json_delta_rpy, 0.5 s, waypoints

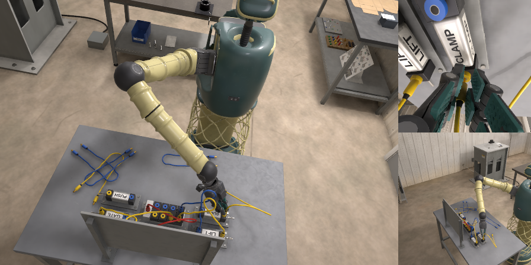R 776 -37 91, 28 42 -86, -83 56 1, 13. Base. Camera 1301 -244 1299, -61 5 -79, -6 99 11

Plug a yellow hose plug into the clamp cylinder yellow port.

{"arm": {"position": {"x": 0.2, "y": 0.4, "z": -18.4}, "rotation": {"roll": -0.1, "pitch": 0.1, "yaw": 0.0}, "grip": 0.06}}
